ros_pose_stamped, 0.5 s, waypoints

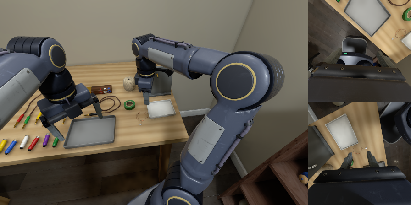R 379 -341 155, -1 0 -100, -64 77 0, 46. L 371 -68 219, 0 0 -100, 0 -100 0, 110. Camera 32 -57 569, 52 -48 -70, -68 -73 0
right_pose: {position: {x: 0.3786, y: -0.3410, z: 0.1551}, orientation: {x: 0.342, y: -0.940, z: -0.001, w: 0.003}}
right_gripper: {position: 0.0456}
left_pose: {position: {x: 0.3710, y: -0.0681, z: 0.2185}, orientation: {x: -1.000, y: 0.000, z: 0.001, w: 0.001}}
left_gripper: {position: 0.1100}

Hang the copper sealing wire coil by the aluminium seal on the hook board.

right_pose: {position: {x: 0.3805, y: -0.3028, z: 0.1020}, orientation: {x: 0.692, y: -0.722, z: -0.002, w: 0.002}}
right_gripper: {position: 0.0250}
left_pose: {position: {x: 0.3710, y: -0.0681, z: 0.2185}, orientation: {x: -1.000, y: 0.000, z: 0.000, w: 0.000}}
